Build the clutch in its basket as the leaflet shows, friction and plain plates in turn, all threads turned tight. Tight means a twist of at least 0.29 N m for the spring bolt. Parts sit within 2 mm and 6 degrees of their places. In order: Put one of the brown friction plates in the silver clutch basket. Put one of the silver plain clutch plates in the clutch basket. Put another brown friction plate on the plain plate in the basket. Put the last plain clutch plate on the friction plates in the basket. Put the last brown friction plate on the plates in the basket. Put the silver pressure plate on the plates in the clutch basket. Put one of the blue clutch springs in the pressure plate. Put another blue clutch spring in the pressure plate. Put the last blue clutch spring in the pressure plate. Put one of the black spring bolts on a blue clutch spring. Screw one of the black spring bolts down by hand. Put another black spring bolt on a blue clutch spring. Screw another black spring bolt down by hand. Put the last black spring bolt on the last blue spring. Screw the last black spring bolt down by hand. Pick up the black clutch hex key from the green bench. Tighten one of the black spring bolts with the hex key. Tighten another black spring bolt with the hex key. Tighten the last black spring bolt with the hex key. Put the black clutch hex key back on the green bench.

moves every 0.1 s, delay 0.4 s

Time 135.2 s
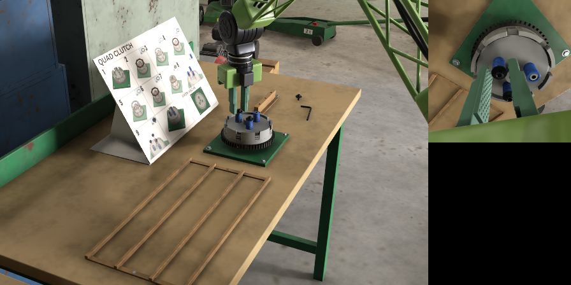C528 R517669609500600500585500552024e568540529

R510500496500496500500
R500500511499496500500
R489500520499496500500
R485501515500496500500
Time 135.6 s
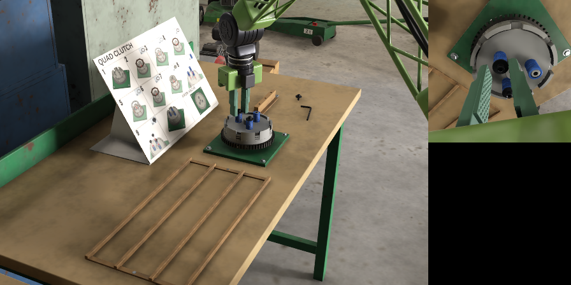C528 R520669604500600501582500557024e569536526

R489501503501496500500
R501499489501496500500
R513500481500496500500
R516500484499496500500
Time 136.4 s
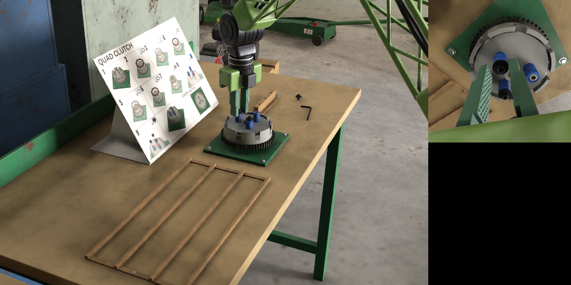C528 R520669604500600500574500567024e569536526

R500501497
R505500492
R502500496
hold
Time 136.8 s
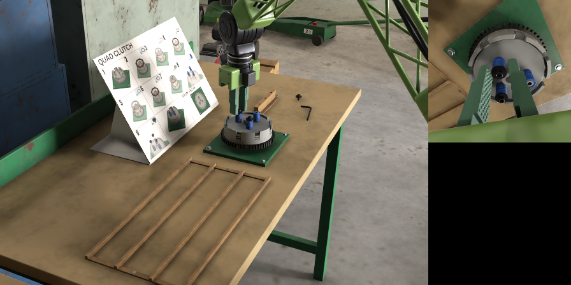C528 R517670608500600500571500571024e568539528

hold
R494500502
R490500504
R500500495
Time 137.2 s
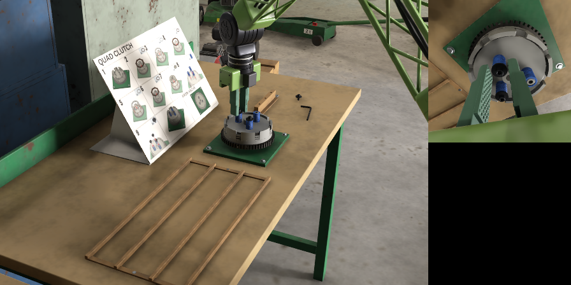C528 R519670606500600500571500570024e568538527

R512500485
R515500488
R508500501
R495500513
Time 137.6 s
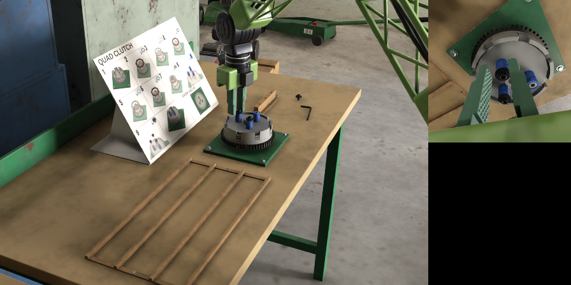C528 R517669607500600500571500570025e568538527

R485500517
R484501511
R492501499
R504499487
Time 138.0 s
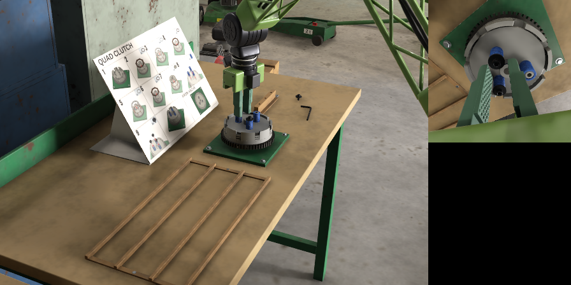C528 R520669606500600500571500571025e569537527

R515499482
R516499487
R509500500
R495501513
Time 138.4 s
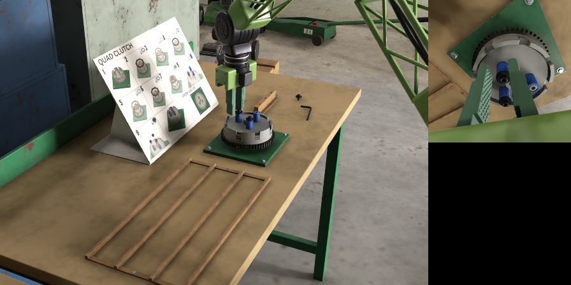C528 R516670608500600500571500570025e567540529

R485500518
R484501511
R492501499
R504500487
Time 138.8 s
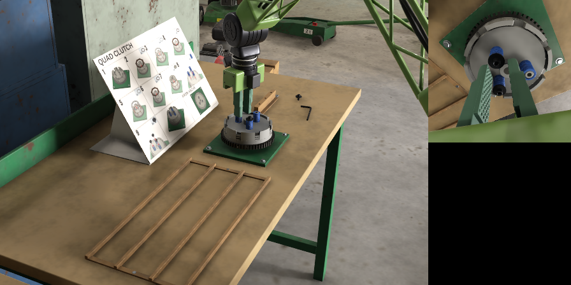C528 R520669606500600500571500571025e569537527

R515500482
R516500487
R509500500
R495500513
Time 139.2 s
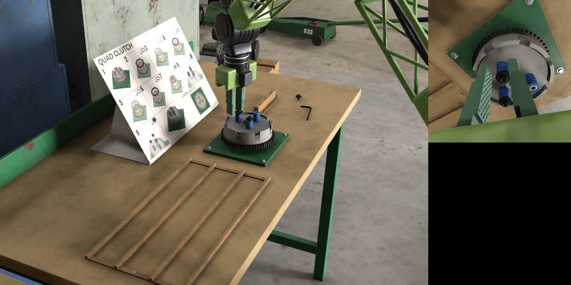C528 R517670607500600500571500570025e567539528

R485500518
R484501511
R492501498
R504499487
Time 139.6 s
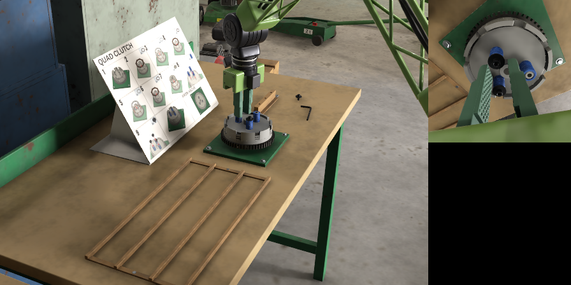C528 R521670605500600500571500571025e570536526

R515499483
R516499488
R508500500
R495501512
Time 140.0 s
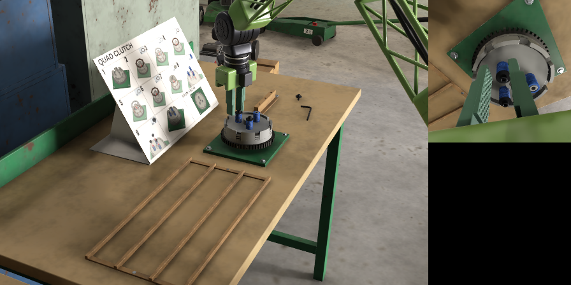C528 R517670607500600500571500570025e567539528

R485500518
R484500512
R491501499
R505500487
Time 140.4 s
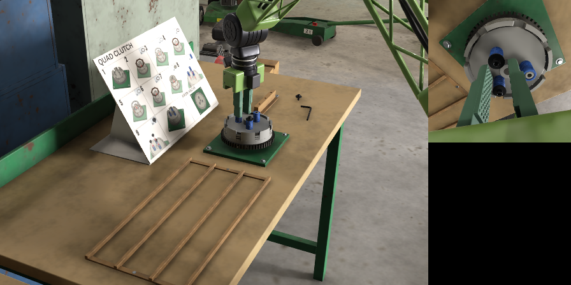C528 R521670605500600500571500571024e569536526

R515500482
R516499487
R509500500
R496500512
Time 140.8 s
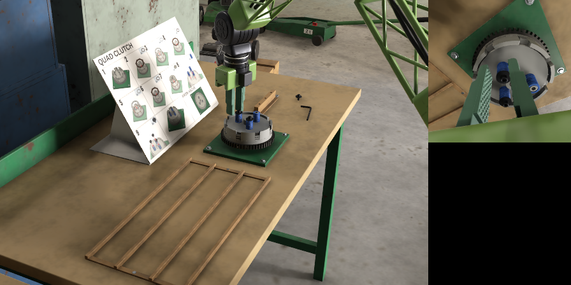C528 R516670608500600500571500570025e567540529

R485500517
R483501512
R491501500
R505499487
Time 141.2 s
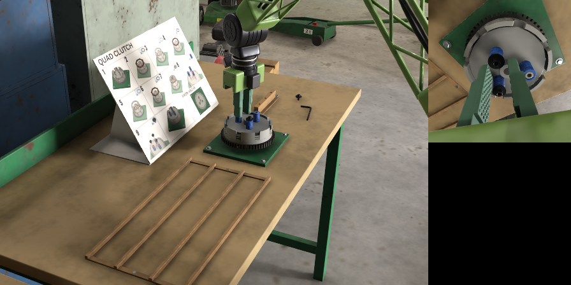C528 R521670605500600500571500571025e570536526

R516499482
R516499487
R509500500
R496501512
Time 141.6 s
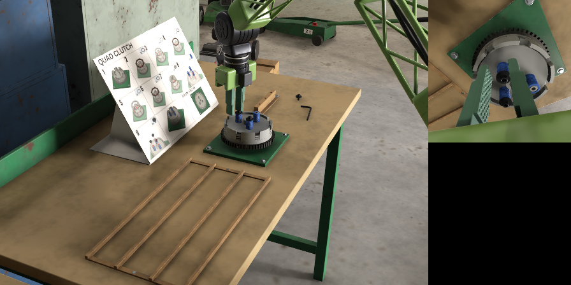C528 R517670607500600500571500570025e567539528

R486500517
R489501509
R501501496
R504499492
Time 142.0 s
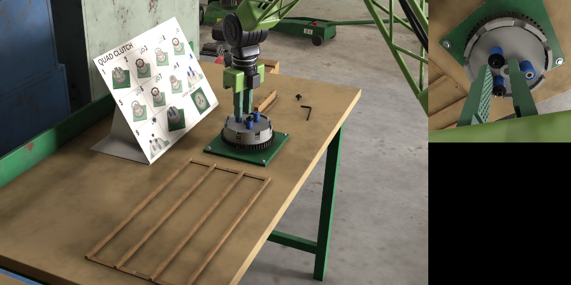C528 R520670606500600500571500571025e569537527

hold
hold
hold
R500500500500500500503
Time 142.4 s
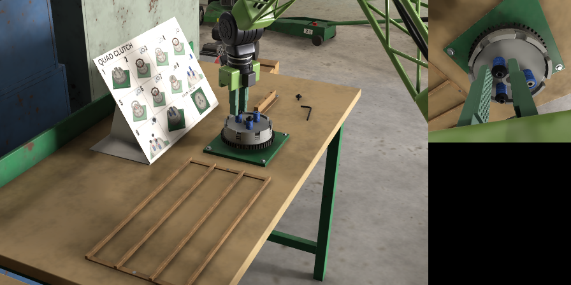C528 R519669606500600500571500570024e568538528

hold
hold
hold
R500501500500500500473
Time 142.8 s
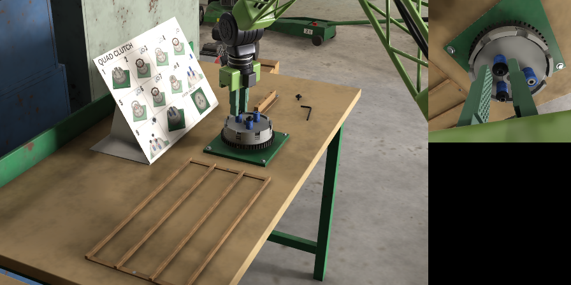C528 R518670606500600500571500570024e568538527

hold
hold
hold
hold
hold
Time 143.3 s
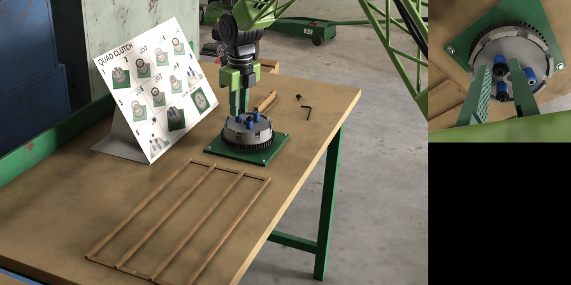C528 R519670606500600500571500570020e568538528

R500499499500503500500
R500499499500517500500
R500499499500532500500
R500499500500540500500
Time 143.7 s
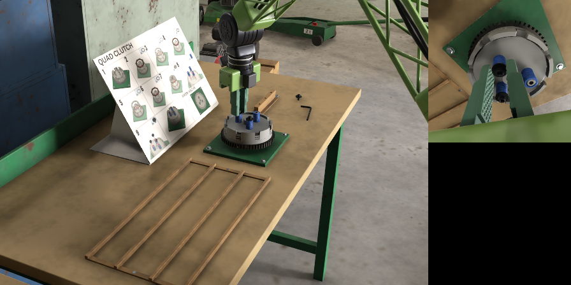C528 R519670606500600500571500571019e568538528

R500499500500542500500
R500499499500543500500
R500499499500543500500
R500499499500542500500
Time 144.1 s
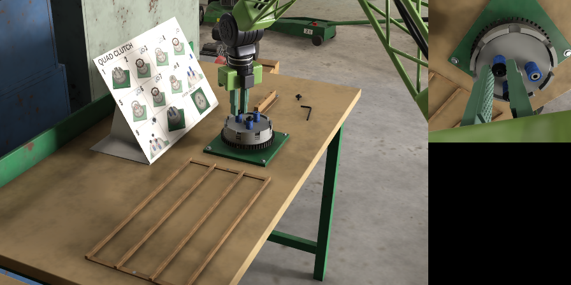C528 R519670606500600500592500539019e568538528

R500499500500542500500
R500499500500542500500
R500499500500542501500
R500499500500543501500
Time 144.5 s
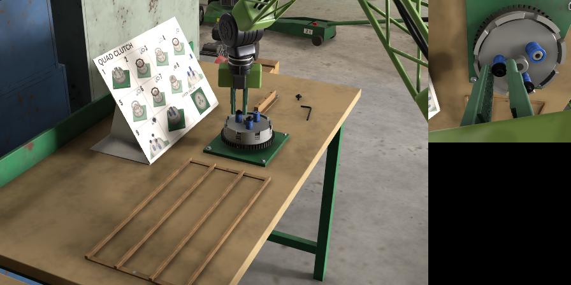C528 R519670606500600500599500485019e568538527

R500499500500543500500
R500499500500542500500
R500499500500542500500
R500499500500542500500
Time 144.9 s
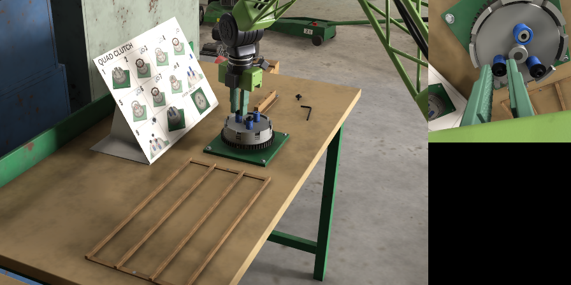C528 R519670606499600500567501426019e568538527

R500500499500542500500
R500500500500542500500
R500500499499541500500
R500500499500529500500
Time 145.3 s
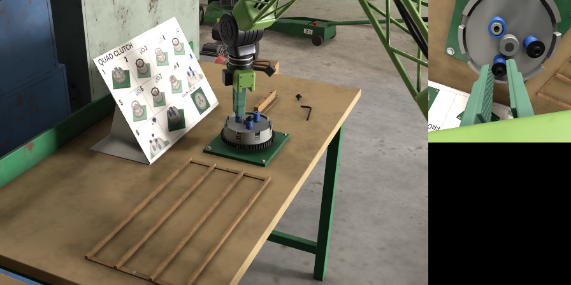C528 R519670606500600500512500401019e568538527

R501500499500512500510
R500500499500503500509
hold
hold
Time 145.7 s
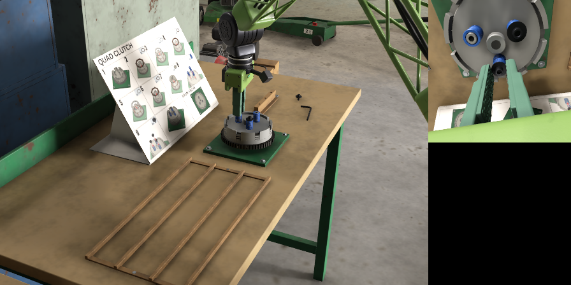C528 R518670607500600500459500409019e568538527

hold
hold
R501486501500494500503
R503474505500487500500
